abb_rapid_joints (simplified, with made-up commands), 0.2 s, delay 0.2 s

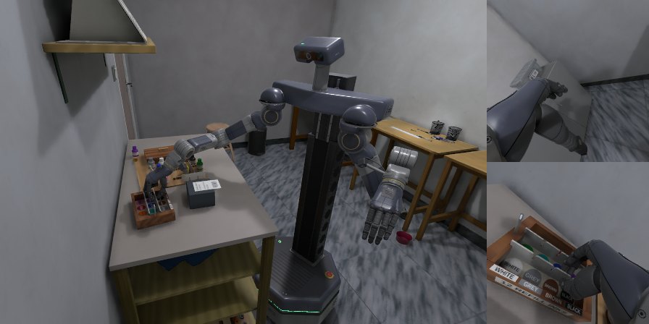R joints 49 60 -71 74 29 -61 41, 653 -335 49, 14 -2 -99, 94 -30 14, 10, tips 15 34 124, 23 59 125, 6 59 125, -10 42 57, -22 40 53. L joints 99 37 -42 129 56 -99 -5, 341 419 172, 20 4 -98, -96 -17 -20, 96, tips 15 12 123, 21 -106 124, 4 -106 125, -13 -107 122, -28 -104 102. Torso joints 519. Base. Camera 1049 589 680, -63 -64 -44, -72 69 3
T_ROB_R: MoveAbsJ [48.9,60.2,-70.5,74.4,29.2,-61.5,40.7], v10, fine, tool0;
T_ROB_R: g_MoveTo 10.0;
T_ROB_R: Set_thumb [15.2,34.4,123.8];
T_ROB_R: Set_index [23.1,59.5,125.4];
T_ROB_R: Set_middle [6.4,59.3,124.7];
T_ROB_R: Set_ring [-10.0,42.4,57.3];
T_ROB_R: Set_little [-22.0,40.4,53.3];
T_ROB_L: MoveAbsJ [99.1,37.0,-42.0,128.6,56.1,-99.4,-4.7], v10, fine, tool0;
T_ROB_L: g_MoveTo 96.0;
T_ROB_L: Set_thumb [15.0,12.0,123.1];
T_ROB_L: Set_index [21.1,-105.7,124.2];
T_ROB_L: Set_middle [4.0,-106.2,125.3];
T_ROB_L: Set_ring [-12.5,-106.9,121.5];
T_ROB_L: Set_little [-28.1,-104.4,102.2];
Set_torso [519.0];
Set_base [0.0,0.0,0.0];

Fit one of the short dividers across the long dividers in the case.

T_ROB_R: MoveAbsJ [51.4,65.3,-68.2,78.0,34.8,-67.0,38.4], v200, fine, tool0;
T_ROB_R: g_MoveTo 19.8;
T_ROB_R: Set_thumb [15.1,27.2,124.8];
T_ROB_R: Set_index [23.4,66.9,125.4];
T_ROB_R: Set_middle [5.9,66.9,125.7];
T_ROB_R: Set_ring [-9.9,40.6,65.0];
T_ROB_R: Set_little [-20.9,39.1,58.4];
T_ROB_L: MoveAbsJ [99.0,37.2,-41.9,128.6,56.2,-99.5,-4.5], v10, fine, tool0;
Set_torso [518.2];
Set_base [-0.1,0.0,0.0];
